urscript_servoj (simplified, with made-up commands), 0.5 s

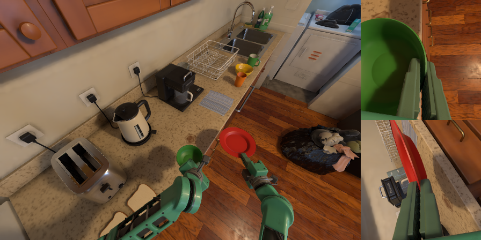R joints -3 -12 38 69 63 -49 48, 631 -80 1030, 75 55 -36, -29 -21 -93, 3. L joints -29 -21 30 104 130 94 -24, 479 70 1035, 65 5 -76, -27 -92 -29, 6. Torso joints 504. Base. Camera 263 38 1639, 51 31 -80, 52 -86 0
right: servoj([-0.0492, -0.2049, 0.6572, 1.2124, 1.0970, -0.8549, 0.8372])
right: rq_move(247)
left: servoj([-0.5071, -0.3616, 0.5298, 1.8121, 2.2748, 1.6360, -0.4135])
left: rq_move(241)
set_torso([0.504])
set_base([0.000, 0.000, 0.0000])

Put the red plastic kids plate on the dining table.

right: servoj([-0.0484, -0.2057, 0.6564, 1.2135, 1.0995, -0.8536, 0.8342])
right: rq_move(254)
left: servoj([-0.5084, -0.3619, 0.5297, 1.8123, 2.2737, 1.6358, -0.4123])
left: rq_move(254)
set_base([-0.035, -0.086, -0.1633])
